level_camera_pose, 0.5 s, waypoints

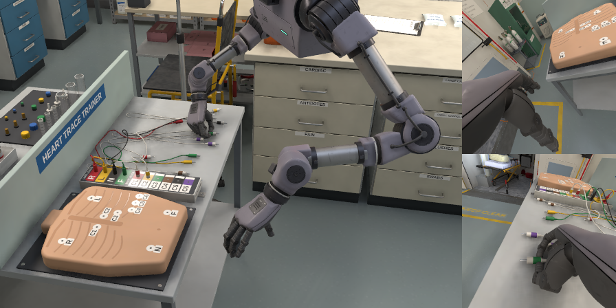R -87 1045 1675, 39 91 -10, -42 8 -90, 0, tips 15 35 107, 22 56 108, 5 44 65, -12 41 58, -27 38 53. L 40 904 961, 0 100 0, 92 0 39, 96, tips 15 12 123, 26 -105 124, 5 -106 125, -16 -106 122, -40 -102 103. Base. Camera 1044, 0 56 83, 100 1 0
R478761669539591490458508410000t500500500i500500500m500500500r500500500l500500500 L510726490500600500592500539096t500500500i500500500m500500500r500500500l500500500 B500500500

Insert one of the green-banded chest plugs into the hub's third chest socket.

R472746658526596488466498406000t502506498i500495499m500501498r500501498l500501498
